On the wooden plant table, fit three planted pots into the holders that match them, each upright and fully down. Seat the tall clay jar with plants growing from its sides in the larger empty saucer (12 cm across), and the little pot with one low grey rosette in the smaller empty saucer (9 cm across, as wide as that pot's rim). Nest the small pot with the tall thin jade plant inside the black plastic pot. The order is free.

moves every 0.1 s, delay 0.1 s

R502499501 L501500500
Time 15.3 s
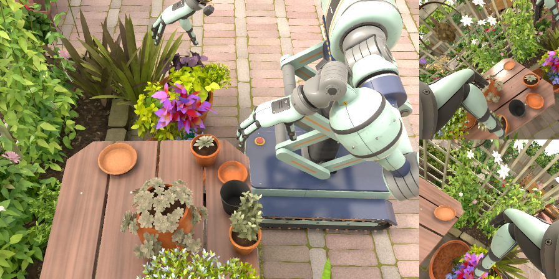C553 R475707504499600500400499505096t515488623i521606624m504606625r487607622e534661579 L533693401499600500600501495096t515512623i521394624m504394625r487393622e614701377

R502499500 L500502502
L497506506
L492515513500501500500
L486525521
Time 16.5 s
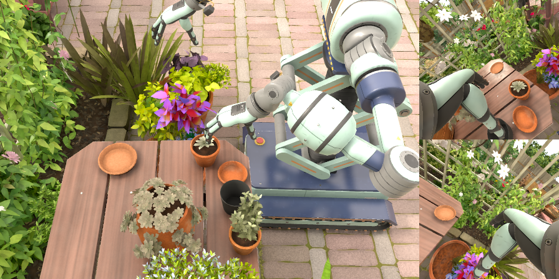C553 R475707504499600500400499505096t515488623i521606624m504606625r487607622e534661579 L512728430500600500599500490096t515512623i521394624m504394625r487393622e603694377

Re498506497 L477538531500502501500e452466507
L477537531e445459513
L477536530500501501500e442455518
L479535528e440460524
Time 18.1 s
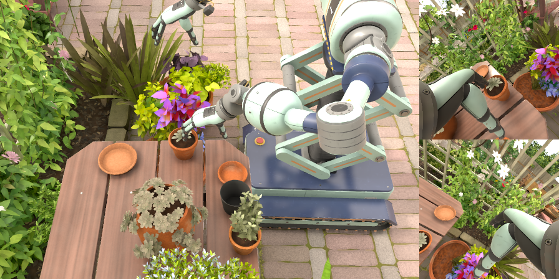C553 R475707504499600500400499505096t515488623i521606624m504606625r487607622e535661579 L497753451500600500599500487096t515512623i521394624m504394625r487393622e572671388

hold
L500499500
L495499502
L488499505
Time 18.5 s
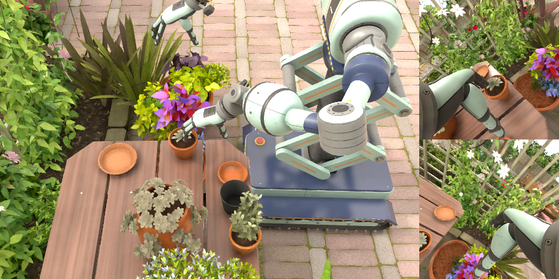C553 R475707504499600500400499505096t515488623i521606624m504606625r487607622e535661579 L497753451500600500599500487096t515512623i521394624m504394625r487393622e572671388

L478499509
L471500512e460480532
L469502513e460482534
L472505511
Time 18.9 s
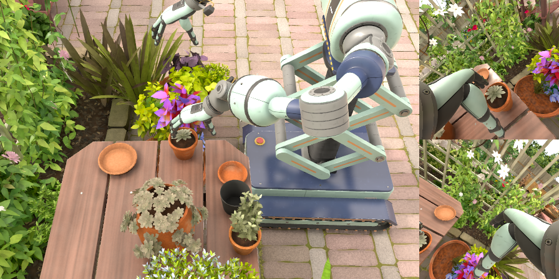C553 R475707504499600500400499505096t515488623i521606624m504606625r487607622e535661579 L484754456500600500599500487096t515512623i521394624m504394625r487393622e559664398

L482513507
L491520503
L498524501
L501524500t500499501i500501501m500502500r500502500
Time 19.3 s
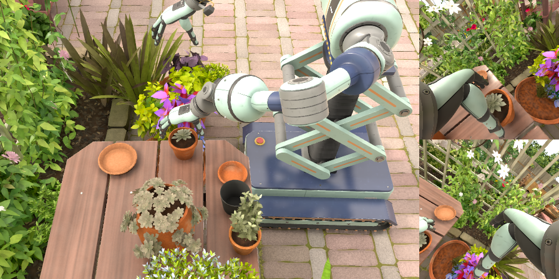C553 R475707504499600500400499505096t515488623i521606624m504606625r487607622e535661579 L479762458500600500599500487096t515512623i521394624m504394625r487393622e552667403

L502520500m500501500r500504500e485510511
L502515500t500491503i500505502m500503501r500503500e485503514
L502508500t500498501i500502501m500502500
hold
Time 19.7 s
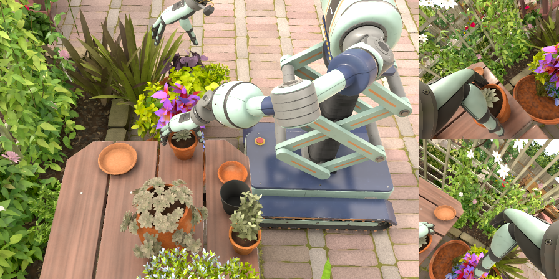C553 R475707504499600500400499505096t515488623i521606624m504606625r487607622e535661579 L479768458500600500599500487095t515507625i521398625m504396626r488397622e549670405

Li500499500
Lt500499500i500501500m500501500r500502500
Lt500495500i500503500m500504500r500505500
Lt500495500i500498499m500505500
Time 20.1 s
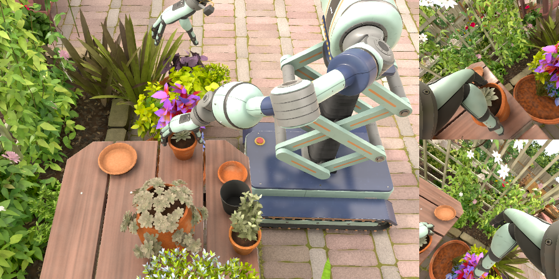C553 R475707504499600500400499505096t515488623i521606624m504606625r487607622e535661579 L479768458500600500599500487093t515507624i521400626m504398625r488399622e549670405

Lt500501500m500505500r500505500
Lm500505500r500505500
Lt500501500m500505500r500505500
Lm500505500r500505500
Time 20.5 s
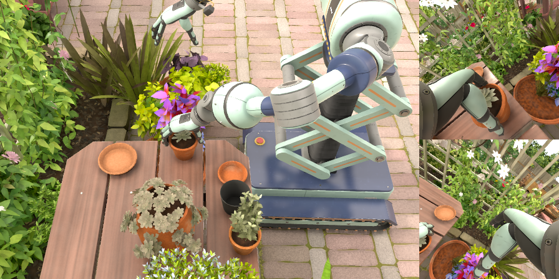C553 R475707504499600500400499505096t515488623i521606624m504606625r487607622e535661579 L479768458500600500599500487092t515509624i521400626m504404625r488405622e549670405

Lm499500500r500501500
Lt500491502i500501500m500502500r500499500
Lt500482503i500505501m500504500
Lt500476503i500508502m501507500
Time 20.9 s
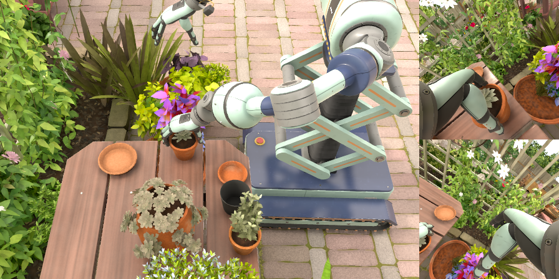C553 R475707504499600500400499505096t515488623i521606624m504606625r487607622e535661579 L479768458500600500599500487087t515506625i521402627m504405625r488406622e549670405

hold
Lt500479502i499508502m500509500r500501500
Lt500481502
hold
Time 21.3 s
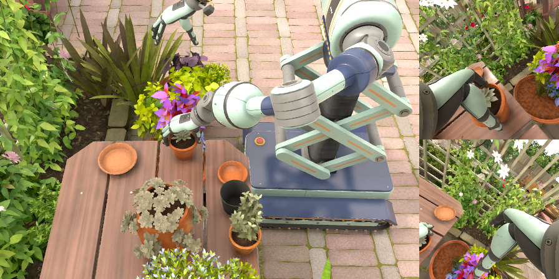C553 R475707504499600500400499505096t515488623i521606624m504606625r487607622e535661579 L479768458500600500599500487083t515502625i521403627m504405625r488406622e549670405

Lm500510499
hold
hold
L501500500
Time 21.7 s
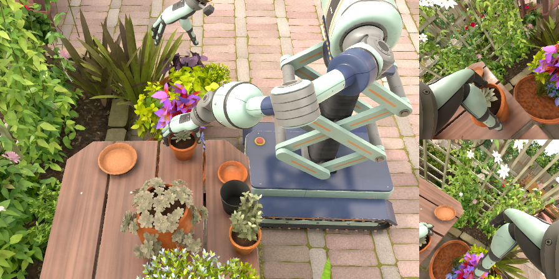C553 R475707504499600500400499505096t515488623i521606624m504606625r487607622e535661579 L479768458500600500599500487083t515502625i521403627m504405625r488407622e549670405

hold
hold
hold
L502494500
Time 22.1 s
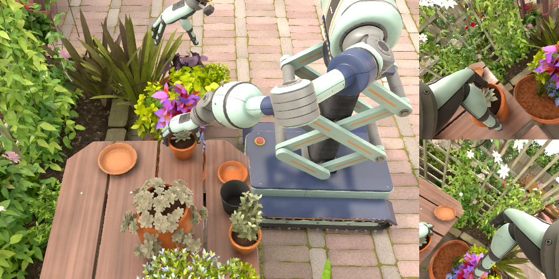C553 R475707504499600500400499505096t515488623i521606624m504606625r487607622e535661579 L479768458500600500599500487083t515502625i521403627m504405625r488407622e549670405

L502486500
L502474500
L505465498500501500500t499482501m501511500
L513467493
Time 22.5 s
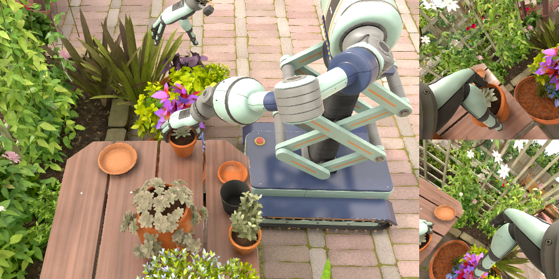C553 R475707504499600500400499505096t515488623i521606624m504606625r487607622e535661579 L479760458500600500599500486083t515502625i520403627m504404625r488407622e553663404

L522475488500501500500
L533487481500502500500
L541495475500503500500
L546499473500503500500
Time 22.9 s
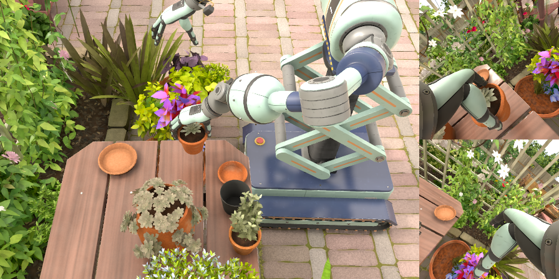C553 R475707504499600500400499505096t515488623i521606624m504606625r487607622e535661579 L492753450499600500599501483082t515501625i521403627m504404625r488407622e567662394

L545499474500503499500
L537499479499502499500
L530498482
L526498483499501499500
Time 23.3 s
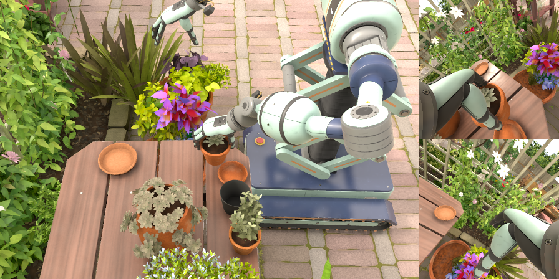C553 R475707504499600500400499505096t515488623i521606624m504606625r487607622e535661579 L507754441500600501598500480082t515501625i521403627m504404625r488407622e587670382

L526499483499502499500e521501495
L526502484499502500500e517493498
L525506485
L518510490
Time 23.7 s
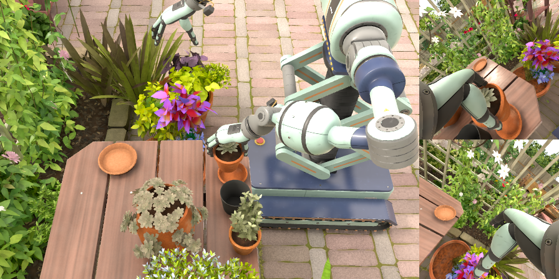C553 R475707504499600500400499505096t515488623i521606624m504606625r487607622e535661579 L515755436500600501598500478082t515501625i521403627m504404625r488407622e596671380

L510512495
L505507498
hold
L504497500500501500500
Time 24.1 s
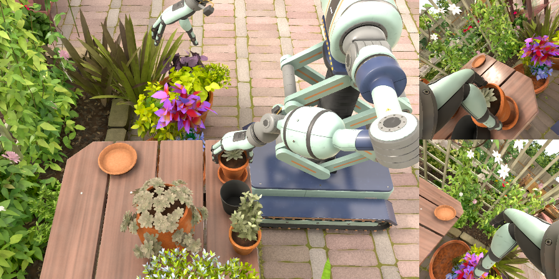C553 R475707504499600500400499505096t515488623i521606624m504606625r487607622e534661579 L518760434500600500598500478082t514501625i521403627m504405626r488407622e598671380

hold
L503498499
L503500499
L502504500
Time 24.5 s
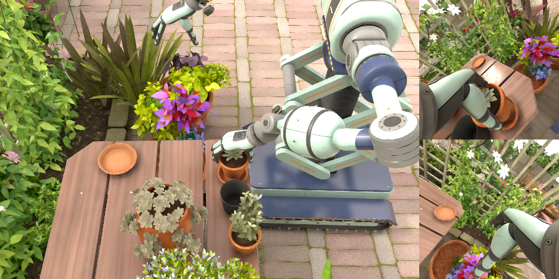C553 R475707504499600500400499505096t515488623i521606624m504606625r487607622e534661579 L518760434501600500597499477082t514501625i521403627m504405626r488407622e598671380

L501509501
L502512500
L504511499t500484502i501508502m500511500
L504509499
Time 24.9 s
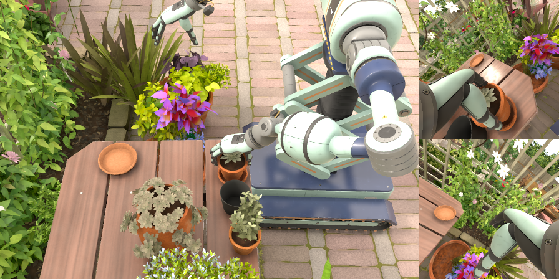C553 R475707504499600500400499505096t515488623i521606624m504606625r487607622e534661579 L518765435501600500597499477083t514501625i521403627m504405626r488407622e597678378

L504506499
hold
hold
L505501498t501487502i499505501m500506500
